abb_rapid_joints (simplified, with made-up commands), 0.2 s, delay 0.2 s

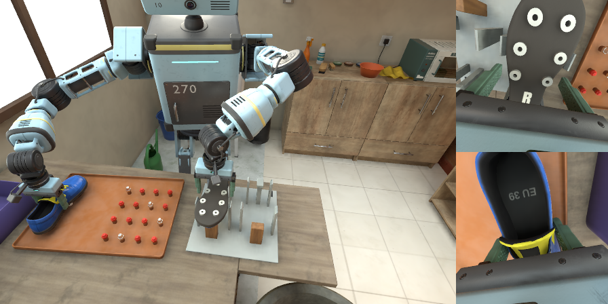R joints 58 67 -59 82 75 -77 17, 435 -522 52, -2 -1 -100, -10 -99 1, 70. L joints 117 12 -124 87 108 -61 55, 484 61 149, 0 1 -100, -19 -98 0, 100. Torso joints 494. Base. Camera 1061 60 768, -78 6 -62, 6 100 1
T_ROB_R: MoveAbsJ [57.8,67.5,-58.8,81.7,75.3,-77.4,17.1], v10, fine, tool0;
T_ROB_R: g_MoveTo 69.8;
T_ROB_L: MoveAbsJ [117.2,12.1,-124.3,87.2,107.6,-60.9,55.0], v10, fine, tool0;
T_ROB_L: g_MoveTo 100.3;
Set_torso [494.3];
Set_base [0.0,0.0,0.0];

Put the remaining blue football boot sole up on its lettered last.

T_ROB_R: MoveAbsJ [60.4,69.8,-53.7,88.3,86.1,-83.8,28.6], v300, fine, tool0;
T_ROB_R: g_MoveTo 60.0;
T_ROB_L: MoveAbsJ [121.1,19.7,-118.8,92.9,111.3,-60.6,45.3], v200, fine, tool0;
T_ROB_L: g_MoveTo 106.3;
